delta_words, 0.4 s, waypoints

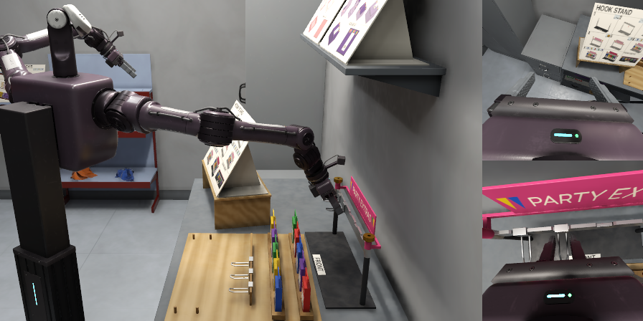R 311 656 1386, 52 85 0, 1 0 -100, 28. L -465 317 2030, 68 72 16, 23 0 -97, 110. Base. Camera 827, 0 33 94, 100 0 0

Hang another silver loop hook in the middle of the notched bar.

R left 33 up 32 near 5 tipaway 0 open 11 L right 0 tipaway 0 B500500500
